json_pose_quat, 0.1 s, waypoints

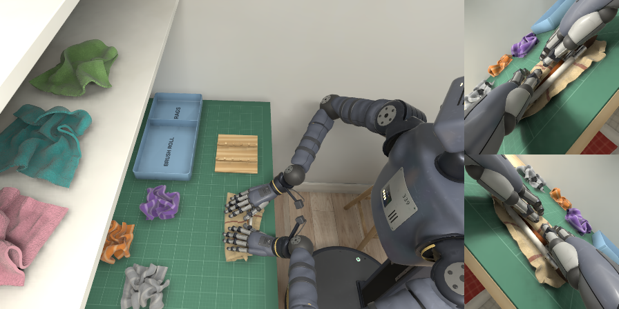R 462 -155 752, 24 9 -97, 91 33 26, 31, tips 55 104 75, 27 145 95, 4 154 101, -18 145 97, -39 121 88. L 462 -22 751, 23 -8 -97, -91 33 -25, 31, tips 55 -104 74, 28 -146 91, 4 -154 101, -18 -145 97, -40 -123 85. Base. Camera 513 447 1840, 3 -63 -78, -100 -4 0
{"right": {"position": [0.462, -0.155, 0.752], "rotation": [0.075, 0.570, 0.811, 0.107], "gripper": 0.031, "thumb": [0.055, 0.104, 0.075], "index": [0.027, 0.145, 0.095], "middle": [0.004, 0.154, 0.101], "ring": [-0.018, 0.145, 0.097], "little": [-0.039, 0.121, 0.088]}, "left": {"position": [0.462, -0.022, 0.751], "rotation": [0.073, -0.569, 0.813, -0.101], "gripper": 0.031, "thumb": [0.055, -0.104, 0.074], "index": [0.028, -0.146, 0.091], "middle": [0.004, -0.154, 0.101], "ring": [-0.018, -0.145, 0.097], "little": [-0.040, -0.123, 0.085]}, "base": [0.000, 0.000, 0.000]}

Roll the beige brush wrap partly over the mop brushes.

{"right": {"position": [0.462, -0.156, 0.751], "rotation": [0.071, 0.571, 0.812, 0.102], "gripper": 0.029, "thumb": [0.055, 0.104, 0.074], "index": [0.027, 0.143, 0.097], "middle": [0.004, 0.151, 0.105], "ring": [-0.018, 0.145, 0.098], "little": [-0.040, 0.123, 0.085]}, "left": {"position": [0.462, -0.021, 0.750], "rotation": [0.071, -0.569, 0.813, -0.100], "gripper": 0.029, "index": [0.027, -0.144, 0.095], "middle": [0.004, -0.152, 0.103], "ring": [-0.017, -0.145, 0.098], "little": [-0.039, -0.122, 0.086]}, "base": [0.000, 0.000, -0.001]}
